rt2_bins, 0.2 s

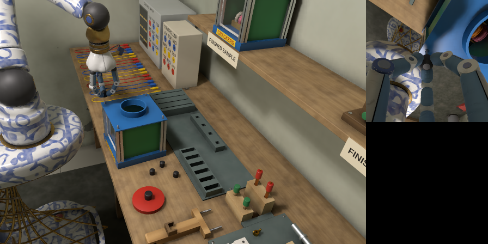R 313 11 201, 1 2 -100, 8 -100 -2, 12, tips 0 -14 146, 12 7 146, -12 7 146. Base. Camera 168 -888 737, 36 72 -59, 91 -40 7

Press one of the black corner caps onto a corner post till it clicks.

0 128 128 124 133 123 128 255 128 128 128 129 127 128 128 128 128 128 128 128
